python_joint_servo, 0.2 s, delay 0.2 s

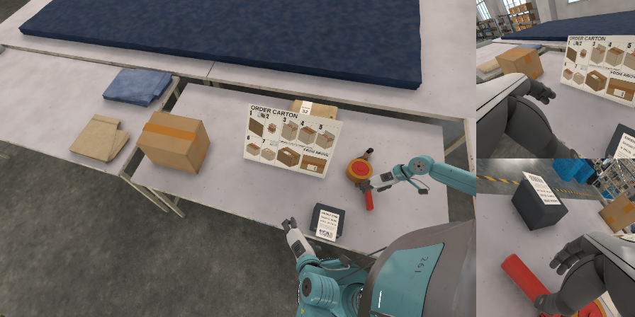R joints -40 28 22 104 73 -51 -67, 199 -388 840, 0 0 -100, 81 59 0, 46, tips 16 16 124, 21 77 126, 4 77 125. L joints 34 33 -63 127 21 -64 72, 358 -12 1047, -7 -50 -86, -97 25 -7, 96, tips 15 12 123, 22 -105 124, 4 -107 125. Torso joints 458. Base. Camera 374 193 1850, 36 -35 -87, -82 -57 -11
right.servo_j([-0.699, 0.484, 0.379, 1.817, 1.268, -0.883, -1.166])
right.gripper.move(0.046)
right.move_thumb(0.016, 0.016, 0.124)
right.move_index(0.021, 0.077, 0.126)
right.move_middle(0.004, 0.077, 0.125)
left.servo_j([0.591, 0.568, -1.098, 2.221, 0.360, -1.121, 1.264])
left.gripper.move(0.096)
left.move_thumb(0.015, 0.012, 0.123)
left.move_index(0.022, -0.105, 0.124)
left.move_middle(0.004, -0.107, 0.125)
torso.move(0.458)
base.move(0.000, 0.000, 0.000)

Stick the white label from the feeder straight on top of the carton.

right.servo_j([-0.784, 0.519, 0.464, 1.985, 1.262, -0.939, -1.036])
right.gripper.move(0.027)
right.move_thumb(0.016, 0.029, 0.123)
right.move_index(0.021, 0.069, 0.125)
right.move_middle(0.004, 0.072, 0.125)
left.move_index(0.022, -0.106, 0.124)
left.move_middle(0.003, -0.107, 0.125)
